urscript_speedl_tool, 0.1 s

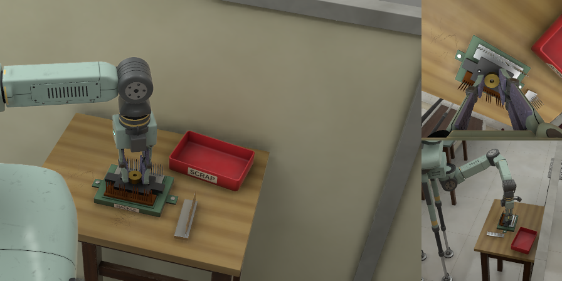R -94 1004 1065, 0 100 0, 96 0 27, 28. Base. Camera 1065, 5 65 76, 100 -7 0

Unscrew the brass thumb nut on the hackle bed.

speedl(in_tool([0.000, 0.000, 0.000, 0.00, 0.00, -2.07]), a=5)
rq_move(217)
set_base([0.000, 0.000, 0.00])
